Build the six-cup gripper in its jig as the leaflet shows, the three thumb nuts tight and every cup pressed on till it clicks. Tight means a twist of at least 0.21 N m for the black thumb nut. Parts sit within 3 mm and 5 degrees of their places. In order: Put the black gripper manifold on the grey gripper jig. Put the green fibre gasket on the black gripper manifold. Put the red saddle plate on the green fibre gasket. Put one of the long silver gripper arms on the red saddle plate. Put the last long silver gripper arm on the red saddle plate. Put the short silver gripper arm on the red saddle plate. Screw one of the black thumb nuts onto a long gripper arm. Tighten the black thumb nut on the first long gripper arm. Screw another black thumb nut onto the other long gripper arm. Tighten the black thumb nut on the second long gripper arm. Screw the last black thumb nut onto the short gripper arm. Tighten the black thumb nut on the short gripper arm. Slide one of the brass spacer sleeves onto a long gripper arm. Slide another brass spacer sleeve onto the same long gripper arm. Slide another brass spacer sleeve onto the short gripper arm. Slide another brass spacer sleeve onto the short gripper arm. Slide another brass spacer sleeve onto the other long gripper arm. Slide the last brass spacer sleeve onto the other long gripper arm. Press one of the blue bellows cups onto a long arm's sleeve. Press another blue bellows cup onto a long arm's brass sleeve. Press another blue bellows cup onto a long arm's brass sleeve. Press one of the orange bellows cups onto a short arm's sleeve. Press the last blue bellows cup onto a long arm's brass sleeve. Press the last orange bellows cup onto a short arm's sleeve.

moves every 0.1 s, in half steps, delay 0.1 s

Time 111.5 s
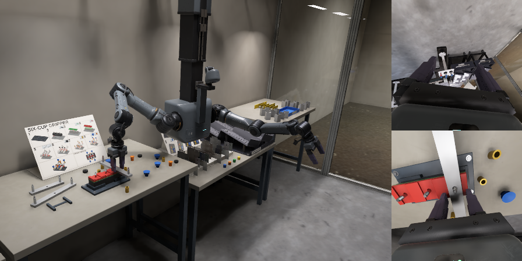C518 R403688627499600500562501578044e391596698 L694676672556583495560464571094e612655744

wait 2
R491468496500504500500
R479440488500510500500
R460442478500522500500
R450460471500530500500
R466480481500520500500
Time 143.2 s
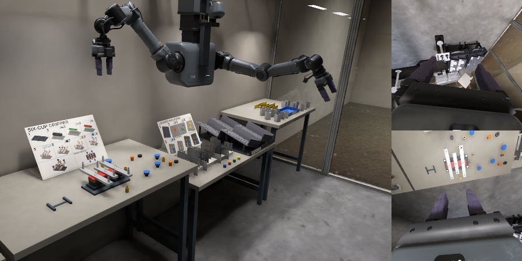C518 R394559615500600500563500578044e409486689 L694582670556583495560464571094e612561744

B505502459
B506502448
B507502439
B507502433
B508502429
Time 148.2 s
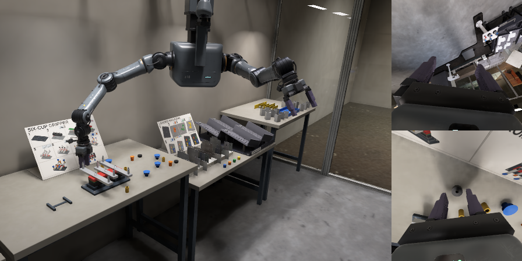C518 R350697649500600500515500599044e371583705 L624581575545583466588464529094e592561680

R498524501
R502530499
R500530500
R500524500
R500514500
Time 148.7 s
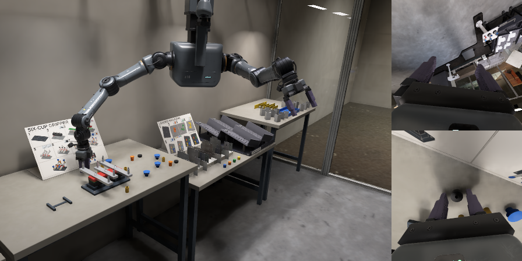C518 R350704650501600500515499599044e376589702 L624581575545583466588464529094e592561680

R500506500
hold
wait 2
R498500501500500500460
R500500500500500500460
R500500500500500500460
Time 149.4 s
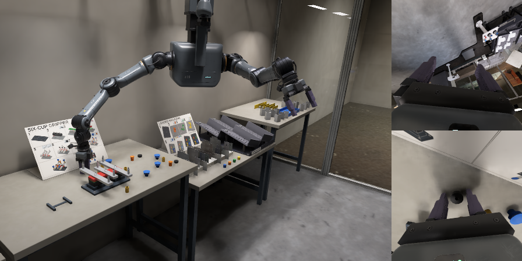C518 R350704650500600500515499599044e376590702 L624581575545583466588464529094e592561680

hold
R500500500500500500471
hold
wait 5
R499468498
R501432497500498500500
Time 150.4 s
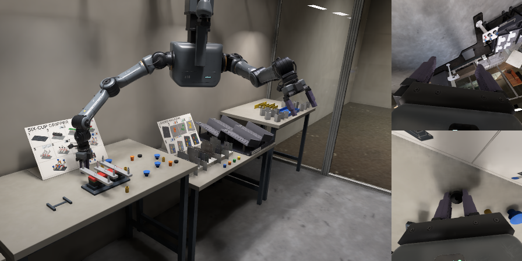C518 R350705650500600500515500599029e376590702 L624581575545583466588464529094e592561680

R504412489500492500500
R513408480500486500500
R524416468502478499500
R530428456502470499500
R534450452502466499500
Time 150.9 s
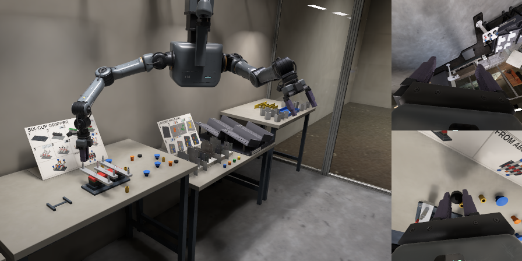C518 R353683645500600500504500600029e368574705 L624582575545583466588464529094e592561680

R533466450500466500500
R533480450499466498500
R533488450500464500500
R535494449500464500500
R535498449500466500500
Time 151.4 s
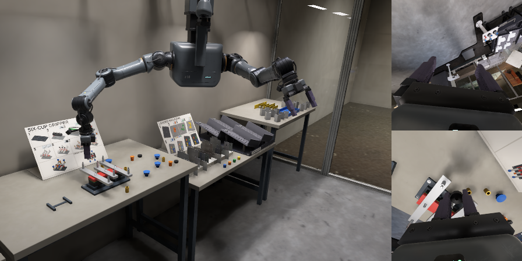C518 R362673631500600501471499596029e372576698 L624581575545583466588464529094e592561680

R533500450500466500500
R533500450500466500500
R533500450500466500500
R533502450500466500500
R531508451500466500500
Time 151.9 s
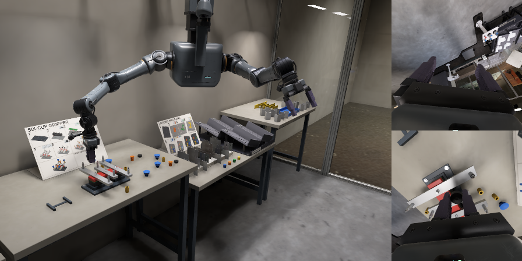C518 R372673617500600501441500581029e382581685 L624581575545583466588464529094e592561680

R530518454500468500500
R523532466500476500500
R516540479498484501500
R506528490
hold
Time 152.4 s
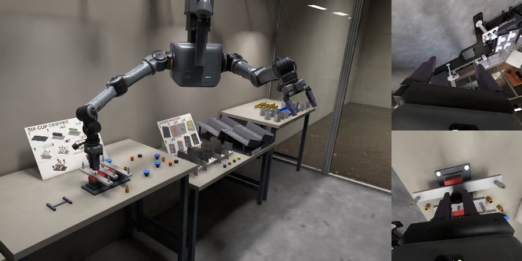C518 R379680607500600501422500563029e395583672 L624581575545583466588464529094e593561680

hold
hold
hold
R502502499
R501504497503500501500
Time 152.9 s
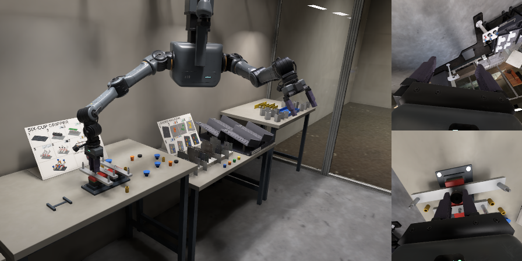C518 R379681606500600500422500563029e396584672 L624581575545583466588464529094e592561680

R501506497
R501508497500500500500
R500512500
R499514503
R501500502
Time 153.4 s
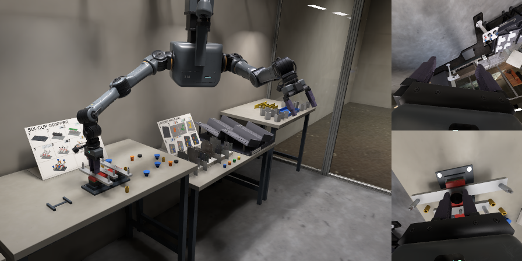C518 R379682606500600501422499563029e400584669 L624581575545583466588464529094e592561680

hold
hold
hold
hold
hold
R500492500
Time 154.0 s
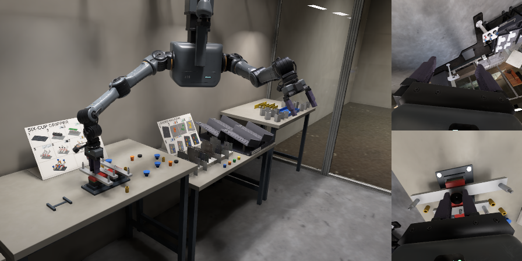C518 R379682606500600501422499563029e399584669 L624581575545583466588464529094e592561680

R498486501498498501500
R498490501
hold
hold
R500500500
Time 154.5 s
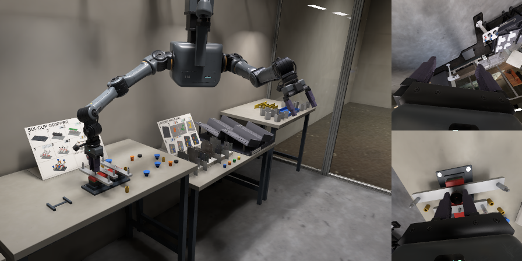C518 R379680606499600500422499562029e396583672 L624581575545583466588464529094e592561680

hold
R497502499492500506500
R498504496480500514500
R497502499476500519500
R501500497474500520500
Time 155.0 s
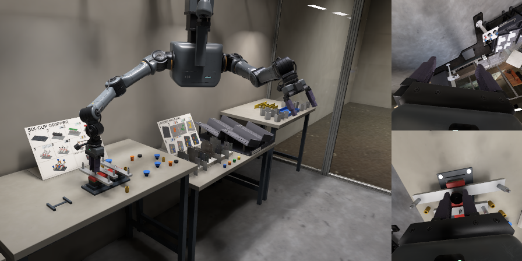C518 R379681606492599491422499562029e386585682 L624582575545583466588464529094e592561680

R503498496477500516500
R502500499481500512500
R500500500489500505500
R500500500496500502500
hold
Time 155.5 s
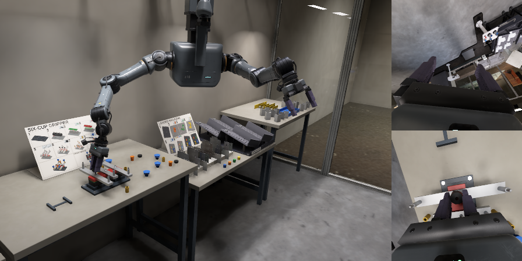C518 R379681606481595476422500562029e380584690 L624582575545583466588464529094e592561680

hold
R500502500
R502504499
R502506499501498502500
R500508500
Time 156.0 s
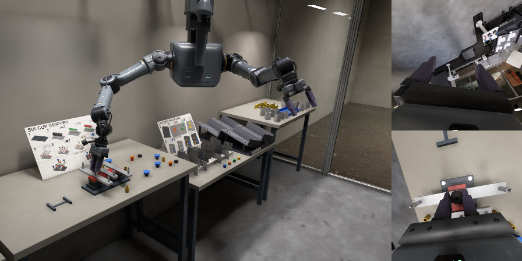C518 R379681605481595475422500562029e380584690 L624581575545583466588464529094e592561680

R500510500
R500514500
R500500500
hold
hold
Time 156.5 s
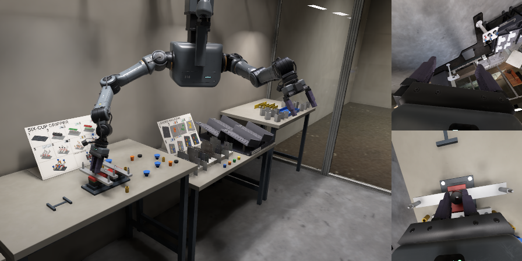C518 R379681605480595476421499562028e380585689 L624582575545583466588464529094e592561680

hold
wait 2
R502494499500502500500
R502492499
R500494500
hold
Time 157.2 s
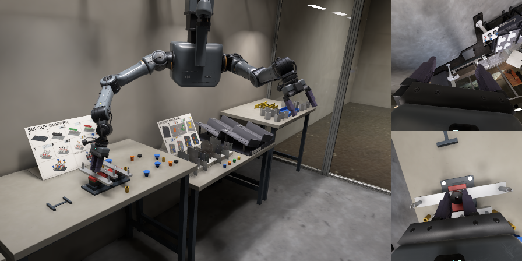C518 R379681605480595476422500562028e380584689 L624581575545583466588464529094e592561680

hold
hold
R500504504498500501500
R499506507
R498510505
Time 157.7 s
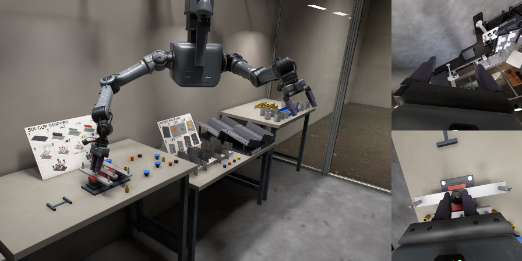C518 R379681606480595475422500562028e380584690 L624581575545583466588464529094e592561680

R501510502
R503510501
R500512500
R498510501
R500506500
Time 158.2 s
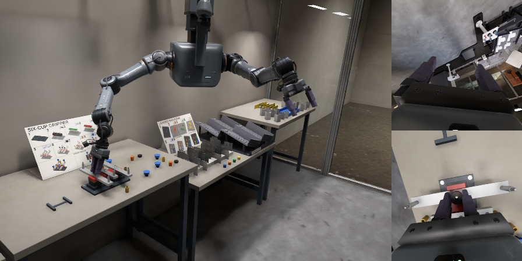C518 R379684606480595475422500562028e380585690 L624581575545583466588464529094e592561680

hold
hold
R499502503500500500515
hold
hold
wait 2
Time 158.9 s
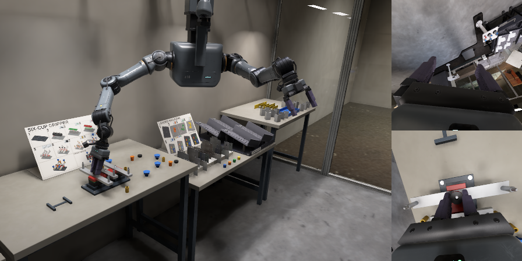C518 R379684606480595475422499562028e380586690 L624581575545583466588464529094e593561680

hold
R501498497
R501498497506500495500
R500498500515500486500
R500496500521500480500
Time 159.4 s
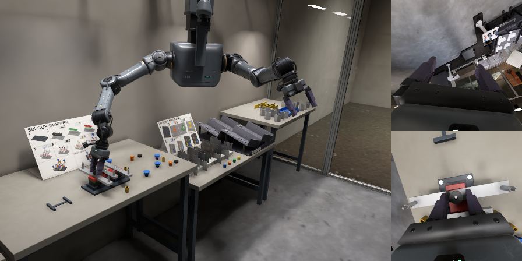C518 R379684607481595477422499562043e381586689 L624582575545583466588464529094e592561680

R501498502525500479500
R504500503524500481500
R503502501521500483500
R503500501513500489500
hold
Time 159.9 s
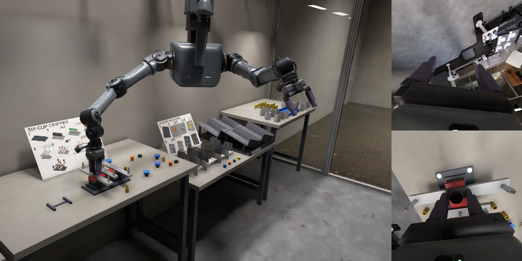C518 R379684607499600498422501562043e395586674 L624581575545583466588464529094e592561680

hold
hold
R499500498500500500460
R500500500500500500460
R500500500500500500460
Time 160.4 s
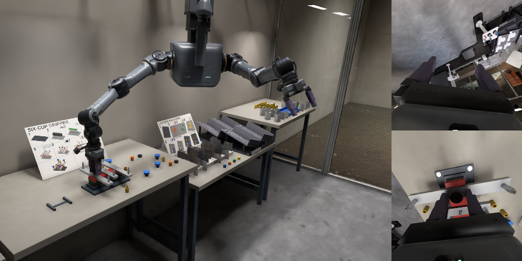C518 R380684607501600500422501562043e397585671 L624581575545583466588464529094e592561680

hold
hold
R500500500500500500468
R498500501500502500500
R498500501500532500500
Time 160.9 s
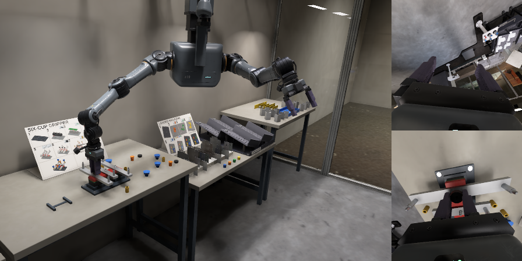C518 R380684607501600500422501562028e397585671 L624581575545583466588464529094e592561680

R498500501501572502500
R498500501500594500500
R498500501500600500500
R498500501502602499500
R498500501502602499500
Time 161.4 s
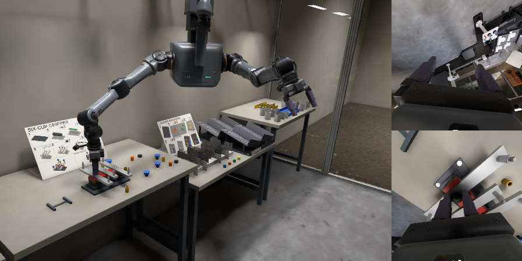C518 R380684607500600499475501597028e397587672 L624581575545583466588464529094e593561680

R498502501502600499500
R499502503500602500500
R499502503500602500500
R499502503502600499500
R499502503502600499500
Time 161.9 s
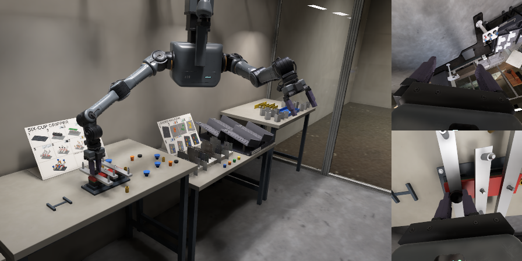C518 R380684606500600499567500575028e397589674 L624581575545583466588464529094e592561680

R499502503502602499500
R499502503502602499500
R499502503502600499500
R499502503500600500500
R499502503500602500500
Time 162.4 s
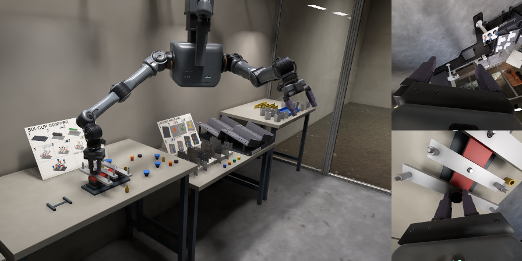C518 R380684606500600500599500487028e398591675 L624581575545583466588464529094e592561680

R499502503499602498500
R499502503499600498500
R501502502502600499500
R501502502502602499500
R501502502500600500500
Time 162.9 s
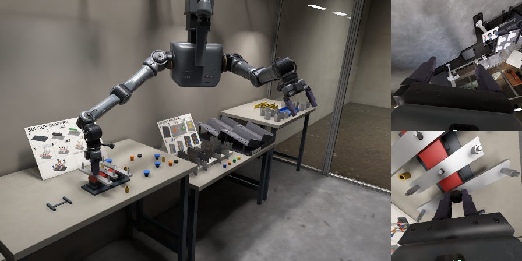C518 R379684606500600500536500407028e399595677 L624581575545583466588464529094e592561680

R501502502500600500500
R501502502500602500500
R501502502500600500500e515532517
R501502502499570498500e517532516
R501502502500528500500
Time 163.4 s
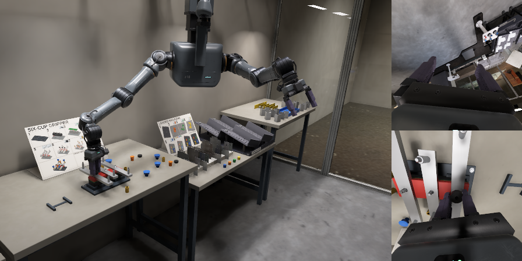C518 R379684607500600500452500412028e401600680 L624581575545583466588464529094e592561680

hold
hold
R501502502500498500510
hold
hold
hold
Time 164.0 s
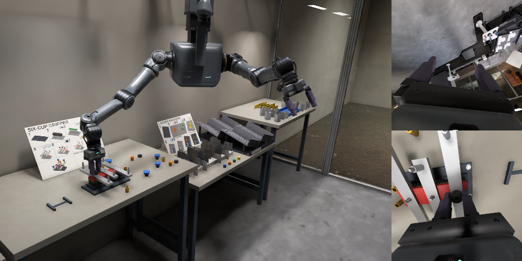C518 R379684607500600500442500419036e402602681 L624581575545583466588464529094e592561680

R500500500
hold
R499498498500488500500e503502501
R500500500500448500500
R502500499500414500500
